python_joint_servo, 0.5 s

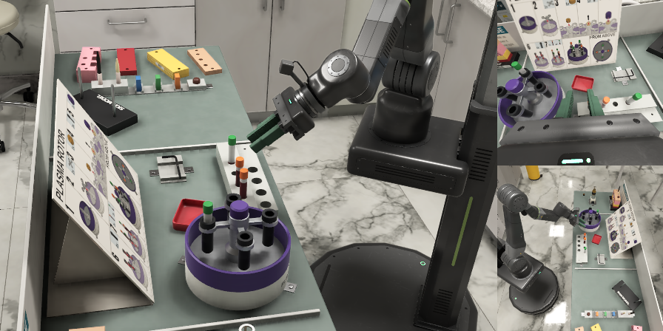R joints -79 28 106 -78 37 -67, 307 499 196, 67 37 -65, 47 -88 -1, 26. Torso joints 449. Base. Camera -34 1623 932, 25 -79 -56, -95 -32 4
arm.servo_j([-1.371, 0.491, 1.848, -1.364, 0.640, -1.161])
arm.gripper.move(0.026)
torso.move(0.449)
base.move(0.000, 0.000, 0.000)

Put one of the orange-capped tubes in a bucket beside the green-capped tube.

arm.servo_j([-1.296, 0.545, 1.945, -1.624, 0.584, -0.907])
